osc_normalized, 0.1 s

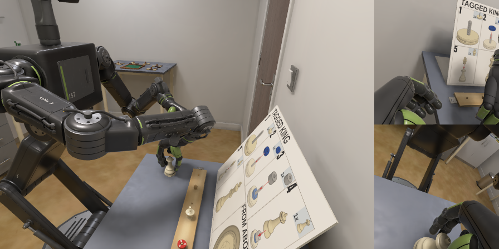R 458 -87 34, 0 1 -100, -92 40 1, 34, tips 15 22 124, 24 71 125, 6 71 125, -9 40 66, -21 39 60. L 447 59 96, 7 -78 -62, -100 -9 0, 42, tips 15 -19 124, 21 -75 125, 4 -75 125, -12 -76 122, -28 -78 109. Base. Camera 627 -681 481, -17 89 -43, 98 20 2

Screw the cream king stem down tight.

[0.006, -0.004, 0.000, 0.000, 0.000, 0.000, 0.46, 0.000, 0.006, 0.000, 0.000, -0.006, 0.000, 0.000, 0.000, 0.000, 0.000, 0.000, 0.000, 0.000, 0.000, 0.000, 0.000, 0.000, 0.000, 0.000, 0.000, 0.000, 0.13, 0.000, 0.000, 0.000, 0.000, 0.000, 0.000, 0.000, 0.000, 0.000, 0.000, 0.000, 0.000, 0.000, 0.000, 0.000, 0.000, 0.000, 0.000]
